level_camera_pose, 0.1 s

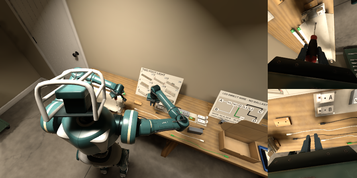R 177 917 605, 0 100 -1, 96 -1 -28, 14. L -153 847 652, -26 88 39, -83 0 -55, 33. Base. Camera 1050, 1 76 65, 100 -1 0
R544729401500600499596499472014 L462712413474588539417500445033 B500500500

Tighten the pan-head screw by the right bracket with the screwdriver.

L462713413480588543409500458000
